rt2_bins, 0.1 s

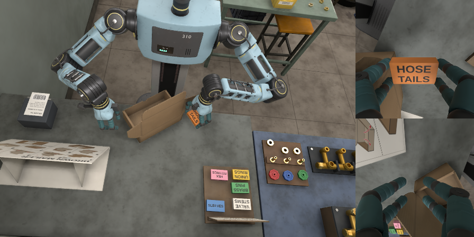R 424 -221 184, 5 17 -98, -100 1 -5, 26, tips 18 -21 131, 19 21 131, -19 22 131, -19 -21 132. L 342 119 134, 7 -10 -99, 83 55 1, 69, tips 19 42 131, 19 -44 131, -19 -44 131, -19 42 131. Base. Camera 832 -50 1062, -45 9 -89, -4 99 12

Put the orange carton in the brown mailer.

0 128 128 128 128 128 128 196 128 128 128 128 128 128 128 128 128 128 128 128 129 107 127 129 128 113 130 128 128 128 128 128 128 128 128 128 128 128 128 128 128 128
